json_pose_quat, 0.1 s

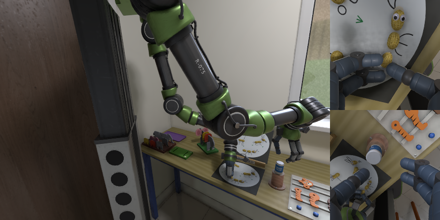R 583 -59 963, 0 0 -100, 5 -100 0, 43, tips 0 -31 146, 12 30 147, -12 30 147. L 390 44 791, -2 -4 -100, -47 -88 4, 2, tips 0 10 130, 12 -11 132, -12 -6 129. Base. Camera 61 -604 1381, 3 96 -27, 99 -6 -9
{"right": {"position": [0.583, -0.059, 0.963], "rotation": [0.000, 1.000, 0.026, 0.000], "gripper": 0.043, "thumb": [0.000, -0.031, 0.146], "index": [0.012, 0.030, 0.147], "middle": [-0.012, 0.030, 0.147]}, "left": {"position": [0.390, 0.044, 0.791], "rotation": [0.021, 0.970, -0.243, -0.006], "gripper": 0.002, "thumb": [0.000, 0.010, 0.130], "index": [0.012, -0.011, 0.132], "middle": [-0.012, -0.006, 0.129]}, "base": [0.000, 0.000, 0.000]}

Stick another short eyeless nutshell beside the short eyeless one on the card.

{"right": {"rotation": [0.001, 1.000, 0.026, 0.000], "gripper": 0.044, "middle": [-0.012, 0.030, 0.146]}, "left": {"position": [0.390, 0.043, 0.785], "gripper": 0.000, "thumb": [0.000, 0.007, 0.128], "index": [0.012, -0.006, 0.129], "middle": [-0.012, -0.006, 0.130]}}
